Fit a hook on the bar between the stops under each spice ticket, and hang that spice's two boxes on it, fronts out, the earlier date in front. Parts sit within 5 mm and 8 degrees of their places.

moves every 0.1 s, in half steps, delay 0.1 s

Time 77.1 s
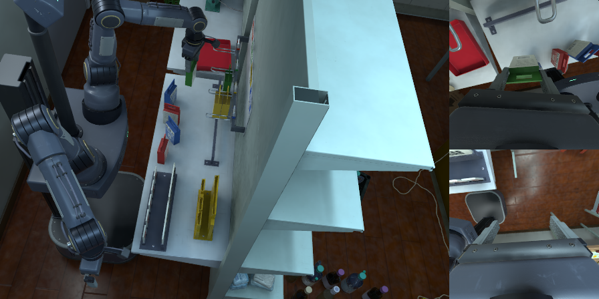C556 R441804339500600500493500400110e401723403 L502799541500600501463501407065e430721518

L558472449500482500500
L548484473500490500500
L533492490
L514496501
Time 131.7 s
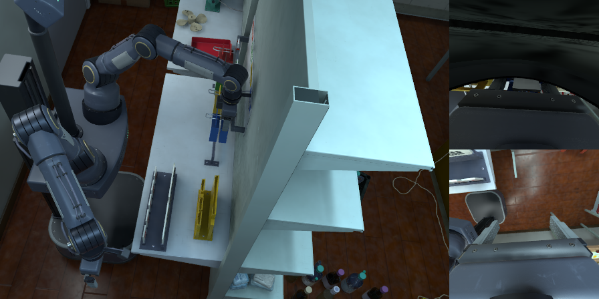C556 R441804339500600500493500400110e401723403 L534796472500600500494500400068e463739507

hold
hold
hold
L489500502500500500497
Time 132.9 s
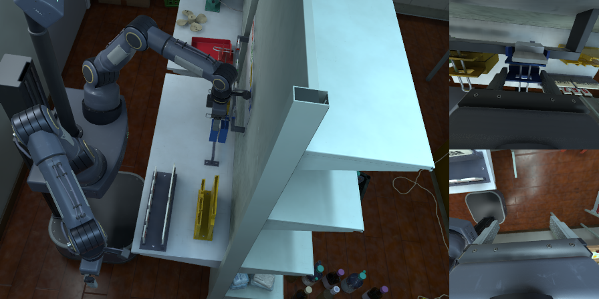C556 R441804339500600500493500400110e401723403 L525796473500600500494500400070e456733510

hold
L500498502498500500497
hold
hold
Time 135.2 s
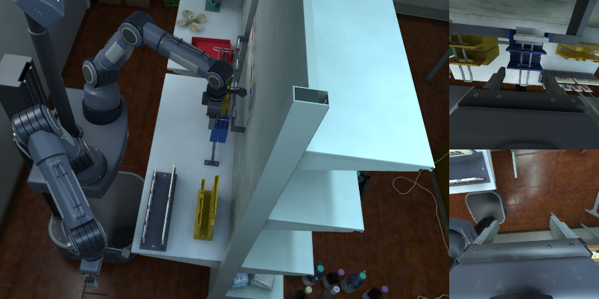C556 R442804339500600500493500400110e401723403 L519792473500600500494500400079e453731511

L398470508
L402478508
L419484508500500500500
L443490507
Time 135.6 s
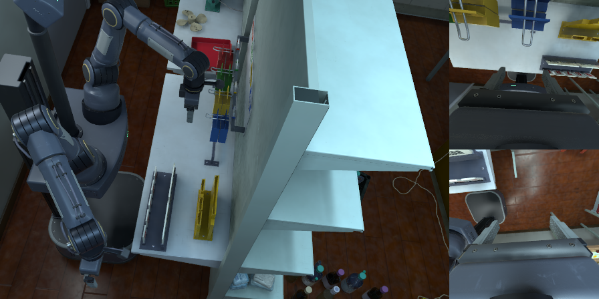C556 R441804339500600500493500400110e401723403 L502787474500600500494500400079e438723520

L464494505
L483496503
hold
hold
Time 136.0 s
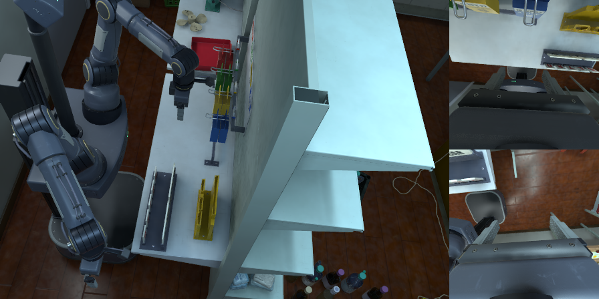C556 R441804339500600500493500400110e401723403 L493786475500600500494500400079e433721525

hold
hold
hold
hold
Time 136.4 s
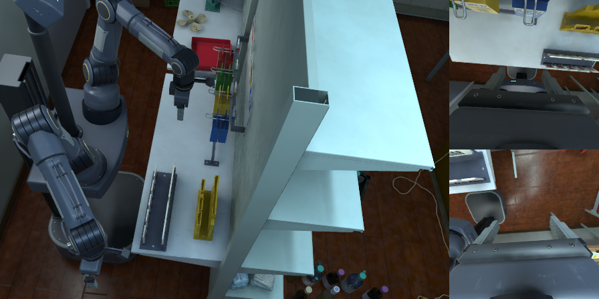C556 R441804339500600500493500400110e401723403 L493786475500600500494500400079e433721525

hold
hold
hold
hold
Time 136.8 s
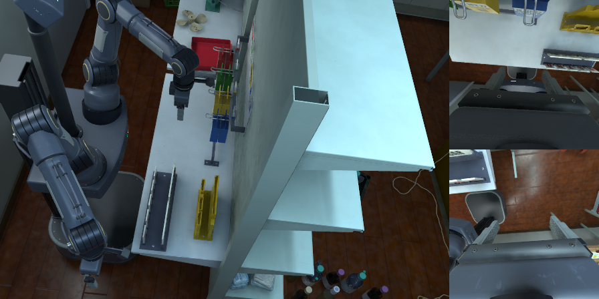C556 R441804339500600500493500400110e401723403 L493786475500600500494500400079e433721525

done
